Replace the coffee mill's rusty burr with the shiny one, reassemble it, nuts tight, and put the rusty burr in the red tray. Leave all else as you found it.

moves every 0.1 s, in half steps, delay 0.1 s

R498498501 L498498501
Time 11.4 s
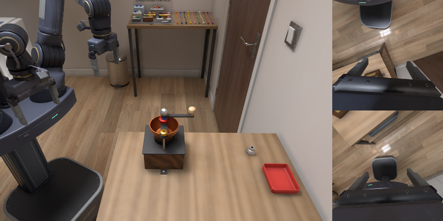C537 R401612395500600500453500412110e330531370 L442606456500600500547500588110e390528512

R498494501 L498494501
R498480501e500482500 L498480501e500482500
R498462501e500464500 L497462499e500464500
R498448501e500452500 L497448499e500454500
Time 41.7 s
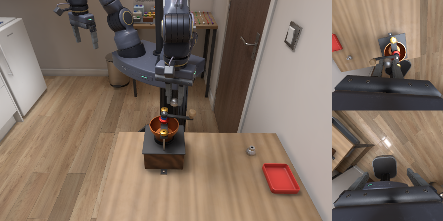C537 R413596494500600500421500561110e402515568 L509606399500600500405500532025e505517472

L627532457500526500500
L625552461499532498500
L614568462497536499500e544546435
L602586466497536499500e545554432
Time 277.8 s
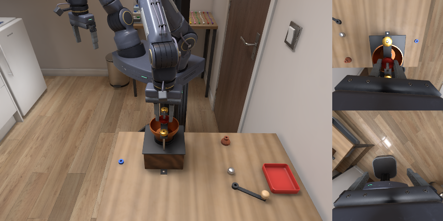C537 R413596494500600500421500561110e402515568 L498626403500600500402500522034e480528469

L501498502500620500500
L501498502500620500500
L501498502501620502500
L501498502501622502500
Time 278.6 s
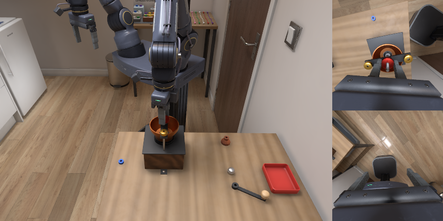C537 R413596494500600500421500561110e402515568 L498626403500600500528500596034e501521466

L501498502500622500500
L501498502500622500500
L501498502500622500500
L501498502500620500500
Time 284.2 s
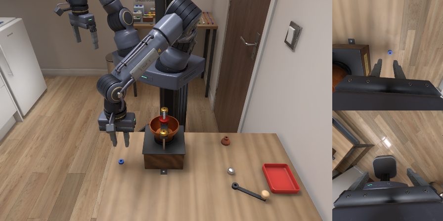C537 R413596494500600500421500561110e402515568 L459650394500600501400500505032e512549437

L495556498498492501500
L499534503498496501500
L501514502
L501504502500498500500
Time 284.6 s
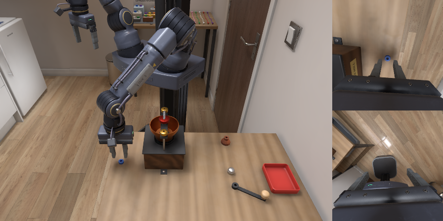C537 R413596494500600500421500561110e402515568 L457662394500600500400500499032e508557434

hold
hold
L501516502
L501532502
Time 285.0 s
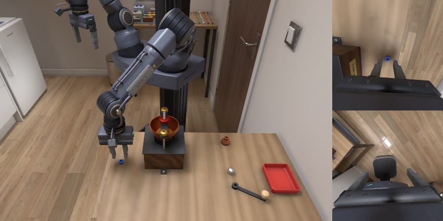C537 R413596494500600500421500561110e402515568 L457662394500600500400500499032e507557433

L501538502
L501528502
L501516502
hold
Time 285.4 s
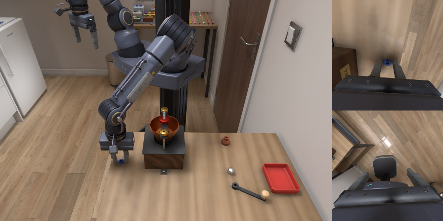C537 R413596494500600500421500561110e402515568 L457669394500600500400500499032e506561432

hold
L501498502500500500478
hold
hold
hold
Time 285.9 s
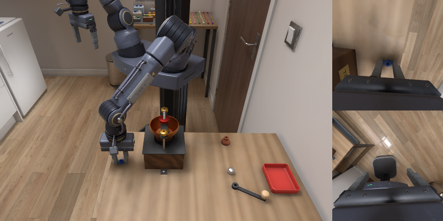C537 R413596494500600500421500561110e402515568 L458669394500600500400500499021e506562432

hold
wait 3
L501476502
L504450503498498501500
L512412505498492501500
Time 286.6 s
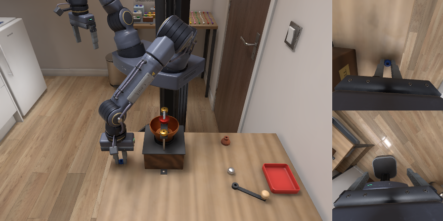C537 R413596494500600500421500561110e402515568 L458669394500600501400500499019e506561432

L525384509500486500500
L543370512502480499500
L562368516502474499500
L577370519502468499500
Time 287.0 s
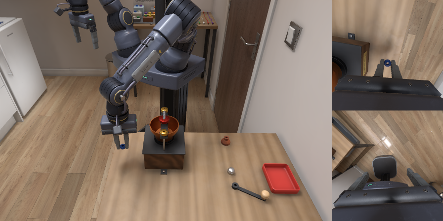C537 R413596494500600500421500561110e402515568 L461650394500600500400500492019e513546438

L585378521502464499500
L593388524500464500500
L599398525500466500500
L593414524502470499500
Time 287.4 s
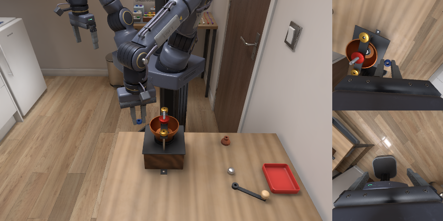C537 R413596494500600500421500561110e402515568 L479622399500600500406500466019e526530453

L580436520502476499500
L553466514502486499500
L535484510500492500500
L515494506500496500500
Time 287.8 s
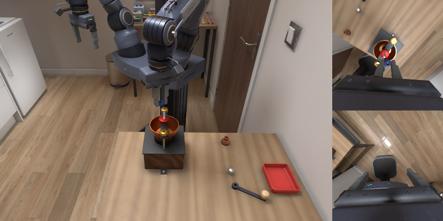C537 R413596494500600500421500561110e402515568 L496608403500600500413500451019e534521465

L506498503
hold
hold
L501510502
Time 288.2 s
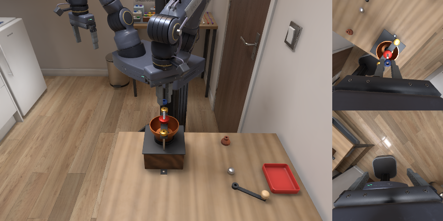C537 R413596494500600500421500561110e402515568 L498608403500600500414500449019e535521466

L501522502
L501534502
L499538503
L499532503
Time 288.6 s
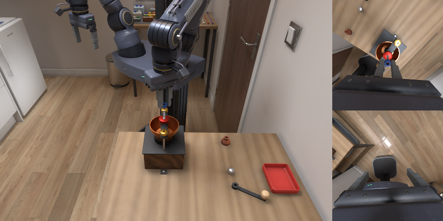C537 R413596494500600500421500561110e402515568 L498612403500600500414500449019e535522465

L499520503
L501508502
hold
hold
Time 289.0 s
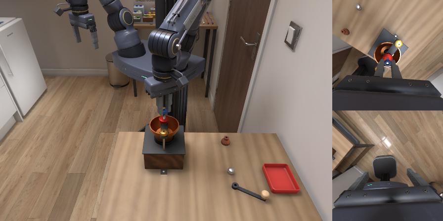C537 R413596494500600500421500561110e402515568 L498617403500600500414500449019e534523463

hold
L499512503
L499526503
L502532503
L502524503500500500513
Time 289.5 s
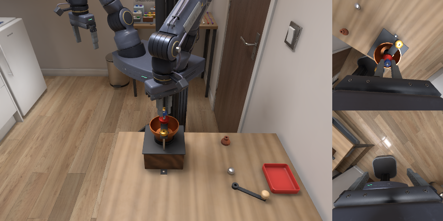C537 R413596494500600500421500561110e402515568 L498620403500600500414500449019e534524462

L502512503
hold
hold
L499498503
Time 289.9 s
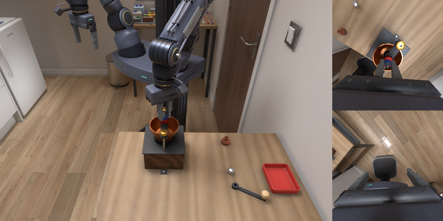C537 R413596494500600500421500561110e402515568 L498623403500600500414500449020e534525460

hold
hold
hold
L501478502500498500500
L501460502
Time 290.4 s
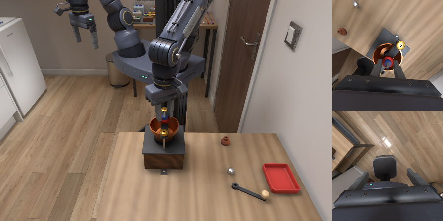C537 R413596494500600500421500561110e402515568 L498623403500600500414500449032e534525460

L503452498499496498500
L513464495499492498503
L542486477500488500500
L575510458500484500500
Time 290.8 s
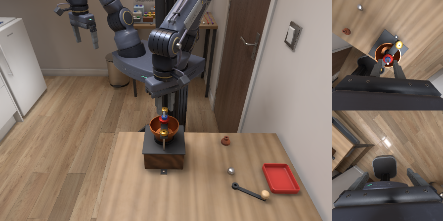C537 R413596494500600500421500561110e402515568 L499616402501600500416501446032e534523463

L603532443500480500500
L615544434500476500500
L618552432498474501500
L616558433498472501500
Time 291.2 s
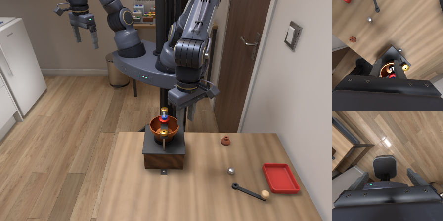C537 R413596494500600500421500561110e402515568 L515620393500600500422501437035e538528458

L613564435499470498500
L608572438499472498500
L602582441497476499500
L593590449498480501500
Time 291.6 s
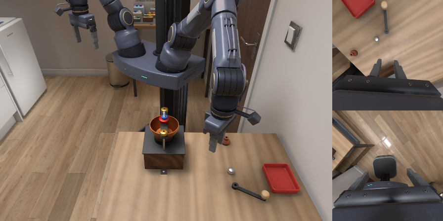C537 R414596494500600500421500561110e402515568 L541635377500600501439501421035e543541447

L570590461500484500500
L545582475499486498500
L520560487497490499500
L507536496497494499500
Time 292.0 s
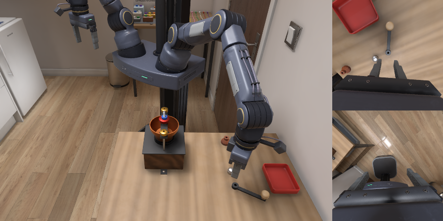C537 R414596493500600500421500561110e402515568 L556651369500600501448501415035e548560438

L500514500
hold
hold
hold
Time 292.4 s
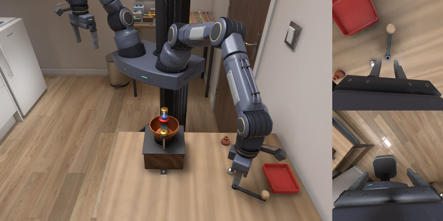C537 R414596494500600500421500561110e402515568 L558658368500600500451500413035e548563437

hold
hold
L497496504
hold
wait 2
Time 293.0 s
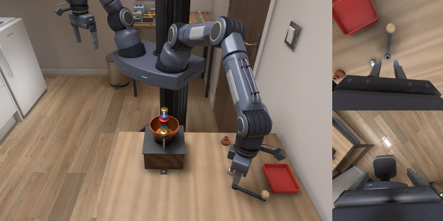C537 R414596494500600500421500561110e402515568 L558658368500600500451500413035e548563437

L499512503
L499526503
L501542502
L501546502
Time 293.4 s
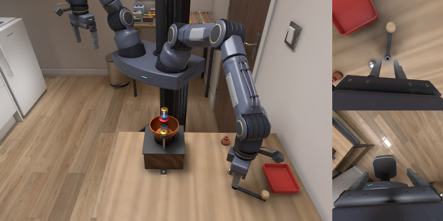C537 R414596494500600500421500561110e402515568 L557662368500600500451500413035e548564436

L499538503
L501524502
hold
hold
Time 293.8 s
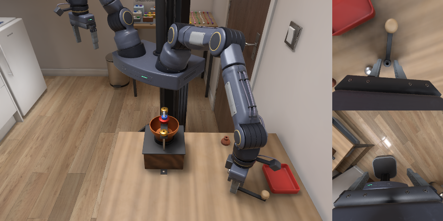C537 R414596493500600500421500561110e402515568 L558669367500600500451500413035e548570434

hold
L499498503500500500477
hold
hold
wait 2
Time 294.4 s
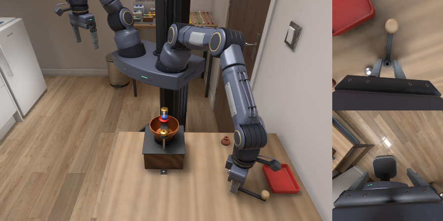C537 R414596494500600500421500561110e402515568 L558669367500600500451500413025e548570434

hold
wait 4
L497480504
L496458505500498500500
L485422510500496500500
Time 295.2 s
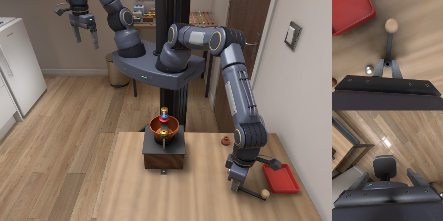C537 R414596493500600500421500561110e402515568 L557667368500600500451500413021e548570434

L472396520500494500500
L450382530500492500500
L435386540500488500500
L421394548500482500500
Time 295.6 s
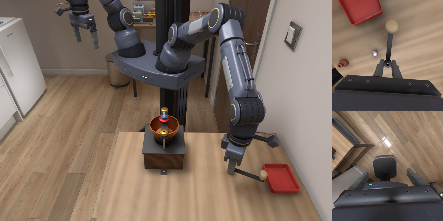C537 R414596494500600500421500561110e402515568 L550647372500600500456500410021e546554440

L415402554500478500500
L407408556500476500500
L407416559500474500500
L400420560500472500500
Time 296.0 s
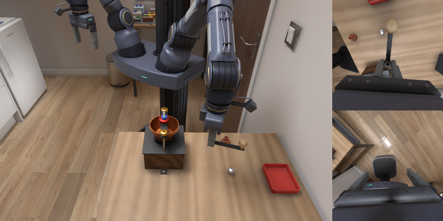C537 R414596494500600500421500561110e402515568 L532627382500600499471500404021e540535451

L400428562503474501500
L393432564503476501500
L398440563500480500500
L411452554500484500500
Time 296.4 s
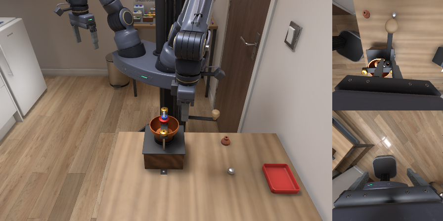C537 R413596494500600500421500561110e402515568 L511613395500600500489500401021e534523462

L430466543500488500500
L452482529501492502500
L472492520500496500500
L487498510
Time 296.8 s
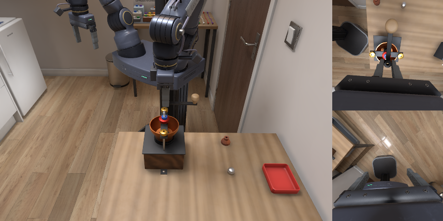C537 R413596494500600500421500561110e402515568 L499607402500600500496500400021e531519468

hold
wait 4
L502498503
L502500503
hold
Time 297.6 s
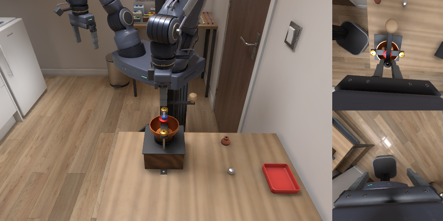C537 R413596494500600500421500561110e402515568 L497607403500600500497500400021e531519468

hold
L501498502
hold
L501504502
L499514503
L499526503e504510486
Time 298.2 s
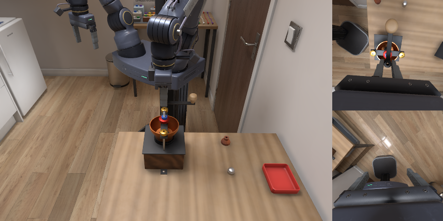C537 R413596494500600500421500561110e402515568 L498608403500600500497500400021e531519467

L502536503
L504536503
L501526502
L499514503
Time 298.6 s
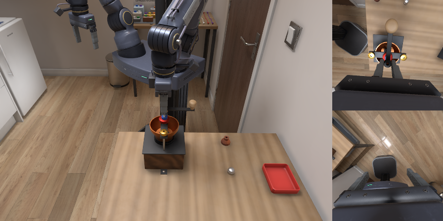C537 R413596494500600500421500561110e402515568 L498615403500600500497500400021e531521465

hold
hold
hold
hold
L499508503
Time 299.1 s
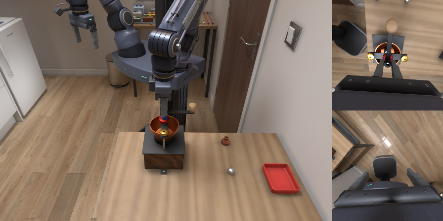C537 R413596494500600500421500561110e402515568 L498617403500600500497500400021e531522464

L499516503
L501520502
L501514502500500500513
L501508502
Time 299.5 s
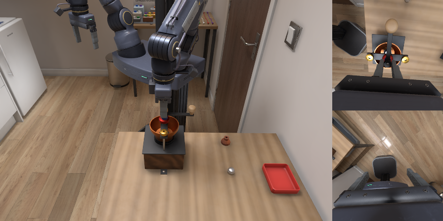C537 R413596494500600500421500561110e402515568 L497620403500600500497500400021e530522463

hold
hold
hold
hold
